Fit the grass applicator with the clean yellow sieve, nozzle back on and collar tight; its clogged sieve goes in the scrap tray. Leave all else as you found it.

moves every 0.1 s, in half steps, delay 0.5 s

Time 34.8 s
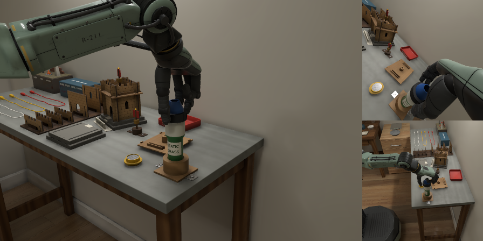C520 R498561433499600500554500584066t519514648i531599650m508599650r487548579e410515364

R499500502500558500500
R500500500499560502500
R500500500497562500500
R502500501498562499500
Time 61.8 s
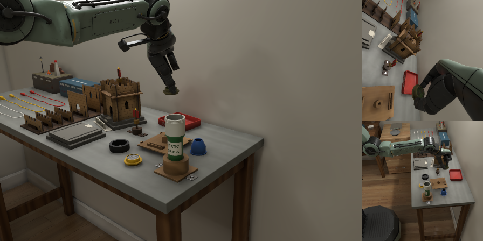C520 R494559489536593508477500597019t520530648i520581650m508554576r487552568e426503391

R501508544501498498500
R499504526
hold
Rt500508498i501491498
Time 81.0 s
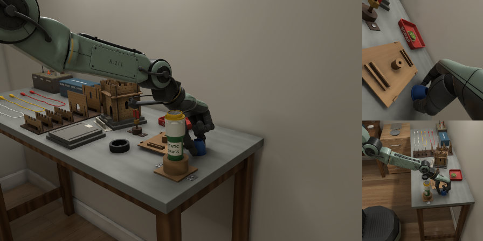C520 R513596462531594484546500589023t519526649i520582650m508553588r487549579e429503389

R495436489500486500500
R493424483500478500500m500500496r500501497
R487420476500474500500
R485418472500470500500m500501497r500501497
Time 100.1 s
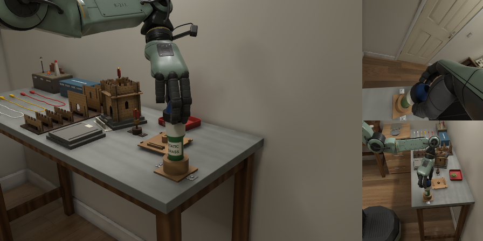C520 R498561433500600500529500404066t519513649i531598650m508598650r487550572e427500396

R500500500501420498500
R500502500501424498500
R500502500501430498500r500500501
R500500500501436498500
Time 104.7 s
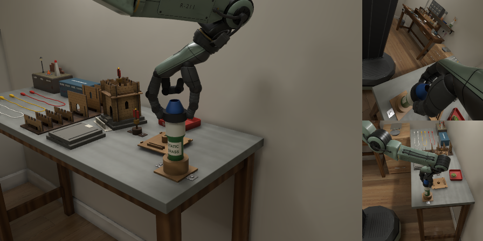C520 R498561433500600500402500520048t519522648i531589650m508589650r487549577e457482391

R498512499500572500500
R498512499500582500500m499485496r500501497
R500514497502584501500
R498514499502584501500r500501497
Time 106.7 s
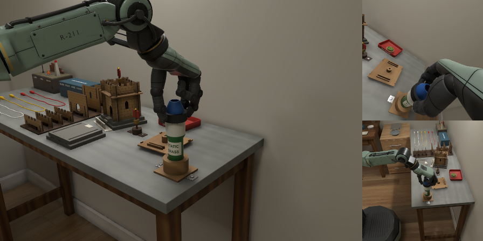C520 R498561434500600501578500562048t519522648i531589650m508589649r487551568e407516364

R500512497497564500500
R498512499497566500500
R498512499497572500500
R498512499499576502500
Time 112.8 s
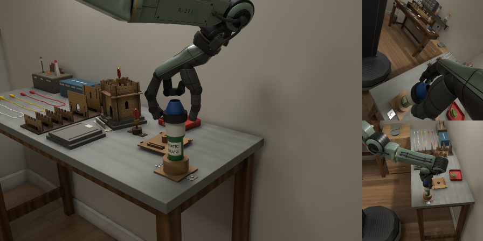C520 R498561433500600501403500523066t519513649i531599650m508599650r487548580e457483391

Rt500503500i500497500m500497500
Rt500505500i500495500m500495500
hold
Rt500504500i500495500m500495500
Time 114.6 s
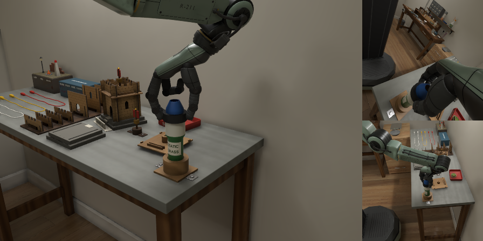C520 R498561433500600500402500520048t520522649i531589650m508589650r487548576e457482391

R498512499500576500500
R500512497500582500500
R500512497500584500500i498484497r500501498
R498512499500586500500
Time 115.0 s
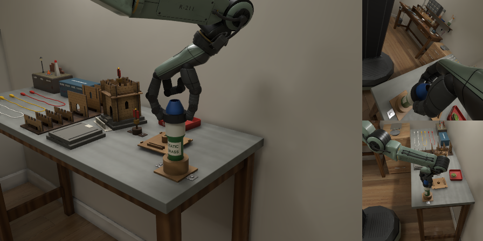C520 R498562433500600500403500526048t519522648i531588650m508589649r487549572e456483390

R498512499500588500500
R500512497500586500500r499501499
R500512497500582500500
R498512499501578498500
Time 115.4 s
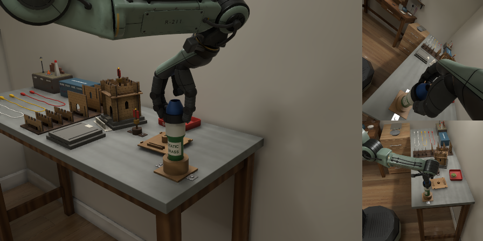C520 R498562433500600500436500577048t519522648i531588650m508589649r487550569e442500376

R498512499500572497500
R498512499498566499500
R500512497500564500500
R500512497500562500500
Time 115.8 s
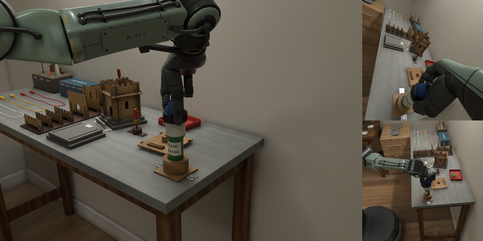C520 R498562433500600500495500600048t519522648i531588650m508589649r486551567e424510368

R498512499500560500500
R498512499498558499500
R498512499497558500500
R500512497499558502500
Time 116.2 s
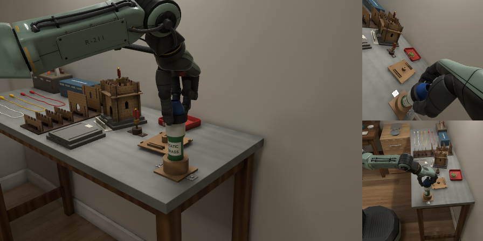C520 R498562433500600500541500591048t519522648i531588650m508589649r486551567e414514365

R500512497500558500500
R498512499498558499500
R497512498497560500500
R500512497499562502500
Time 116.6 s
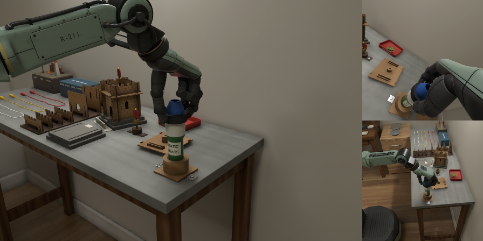C520 R498562433500600501581499559048t519522648i531588650m508589649r486551567e405516364

R500512497499564502500
R498512499497568500500
R498512499496574502500
R498512499498578503500t504531493i498484497
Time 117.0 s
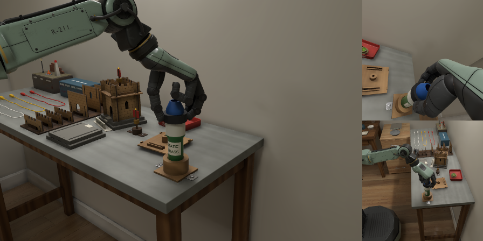C520 R498562434501600501597499524048t519522648i531588650m508589649r486551567e405516366

R498512499499580502500
R498512499499582502500
R498512499498580503500
R498512499498576503500
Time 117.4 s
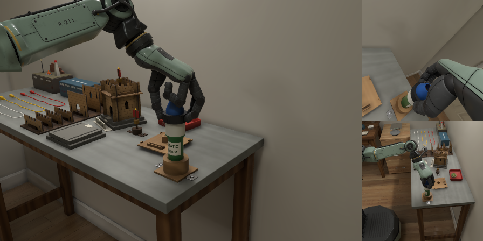C520 R498562434501600501597499476048t519522648i531588650m508589649r486551567e409514373

R498512499498562503500
R498512499499546502500
R497510498500526503500
hold
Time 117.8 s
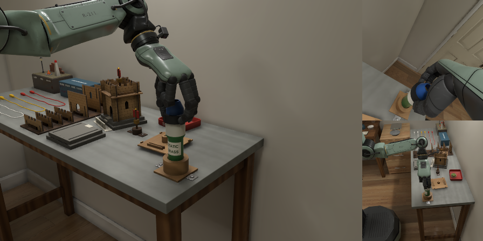C520 R498562433501600501560500420048t519522648i531588650m508589649r486551567e422505391

R498512499499502502500
hold
hold
R498504499t502527494i498486497m499487497
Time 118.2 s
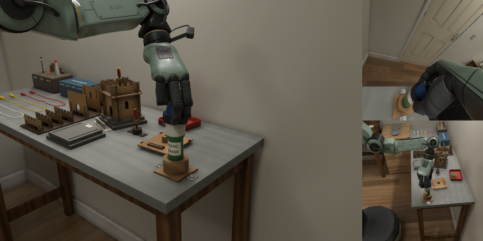C520 R498562433502600500525500403048t519522648i531588650m508589649r486551567e429498398

R500500500t501511498i499494499m500495499
R500500500t500499500i500501500m501500500
Rm501500500
Ri500501500m500501500
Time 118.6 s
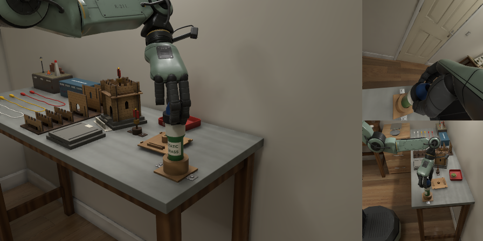C520 R498562433501600500521500402048t520522648i531588650m508589649r486551567e430497399

R500500500t499500500i500501500
Rt500499500i500502500m500502500
R501500498502498501500t500495500i500506500m500506500r500499502
R501500498500486500500t500493500i499509500m500510500r500499506
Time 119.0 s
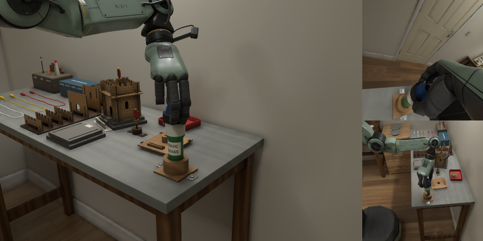C520 R498562433500600500521500402051t520520648i531590650m508590650r486551567e430498399

R500500500500470500500t500495500i499507500m500507500
R497500500500448500500i499503500m500503500r501499507
R498500499500428500500r501499506
R498500499501420498500t500501500r501499506
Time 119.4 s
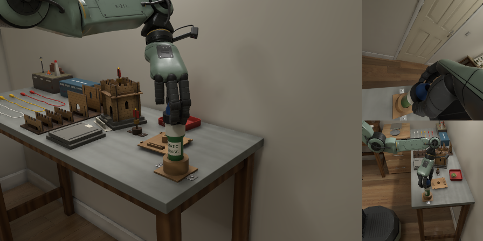C520 R498562433500600500522500402056t520518649i531592650m508592650r486551567e430498398

R500500500501418498500r500499504
R500500500501418498500
R500502500501422498500
R498502499501424498500
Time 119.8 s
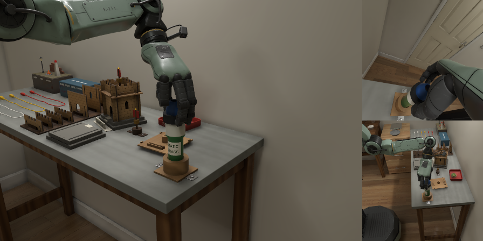C520 R498562433499600500556500417067t520513649i530599650m508599650r487549576e422505391

R500500500501430498500
R500500500501436498500
R500500500503438500500
R500500500503440500500
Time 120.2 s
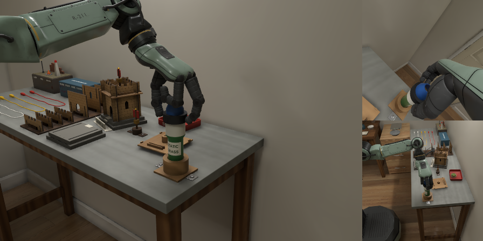C520 R498562433499600500594500465066t520514649i530599650m508599650r487548579e411513376

R500500500503442500500
R500500500502442501500
R500500500500442500500
R500500500501444498500
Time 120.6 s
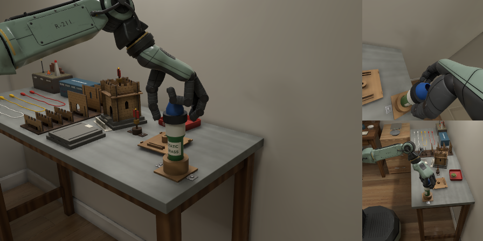C520 R498562433500600499599500516066t520514649i530599650m508599650r487548579e405515367

R500500500502444501500
R500500500502444501500
R503500500502442501500
R501502498500438503500
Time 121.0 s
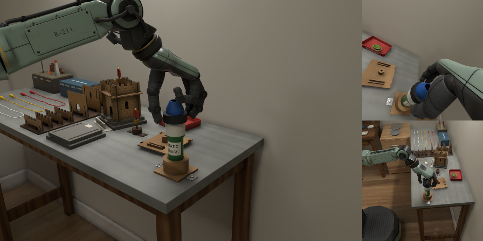C520 R498562433500600499582500557066t520514649i530599650m508599650r487548579e406516364

R502500501499436502500
R502500501500432500500
R500500500500428503500
R500500500499424502500
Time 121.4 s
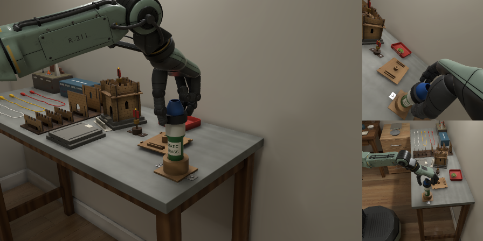C520 R498562433501600500550500587066t520514649i530599650m508599650r487548579e411515364

R500498500499418502500
R501498498499416502500
R503498500499416502500
R500500500498416503500
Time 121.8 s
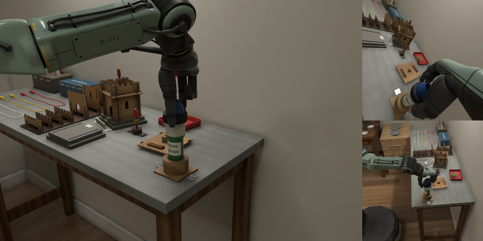C520 R498562433501600500499500600066t520514649i530599650m508599650r487548579e424511368

R499498502498418503500
R499498502497424500500
R500498500497434500500
R498498499497448500500
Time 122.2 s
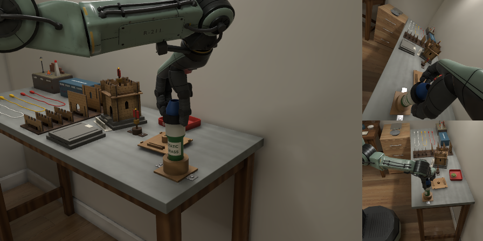C520 R498562433501600501440500580066t520514649i530599650m508599650r487548579e442500376

R497496500497466500500
hold
R500498500500498500500
hold
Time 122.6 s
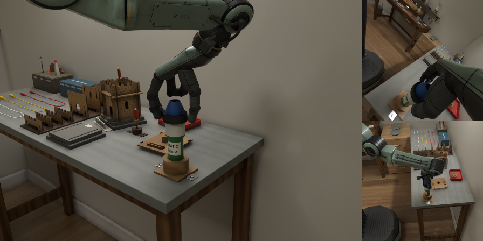C520 R498562433500600501406500534066t520514649i530599650m508599650r487548579e455486387

hold
Rt500503500i500497500m500497500
Rt500505500i500495500m500495500
Rm500495500
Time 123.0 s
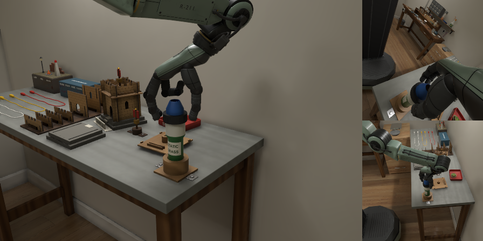C520 R498562433500600500402500520066t520514649i530599650m508599650r487548579e457482391

Rt500504500i500495500m500495500
Rt499504500i500495500m500495500
Ri500495500m500495500
Rt500499500i500495500m500495500
Rt500504500i500498500m500498500
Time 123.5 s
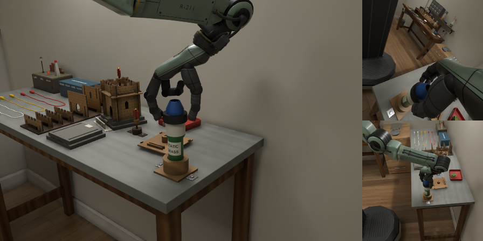C520 R498562433500600500402500520058t520518649i530595650m508595650r487548579e457482391

Rt501516498i500494499m500494498r500500498
Rt502529494i499489498m500490497r500500496
R500504500t502531493i499486497m499487496
R498510499t502531492i498483496m499484495r500500496
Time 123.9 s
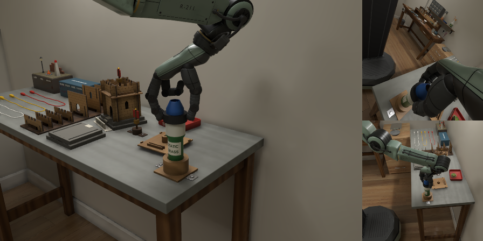C520 R498562433500600500402500520052t519519649i530591650m508591650r487548579e457482391

R498512499500506500500r500500497
R498512499500522500500i498484497r500500497
R498512499500540500500m500485496r500501497
R498512499500560500500
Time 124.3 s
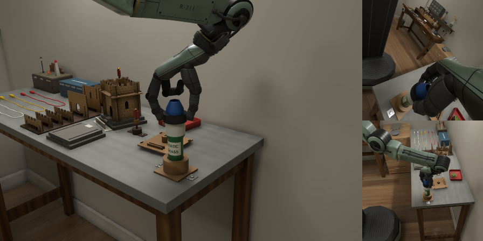C520 R498562433500600500402500520049t520522648i531590650m508590650r487548576e457482391

R498512499500574500500t503531493r500501497
R500512497500582500500
R498512499500586500500r500501497
R498512499500586500500
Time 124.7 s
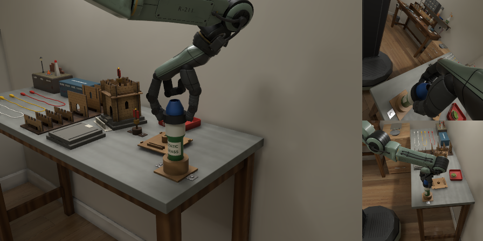C520 R498562433500600500406500535048t519522648i531589650m508589649r487549572e455486387

R498512499502586501500
R500512497502584501500r500501499
R500512497500580500500
R498512499500576500500
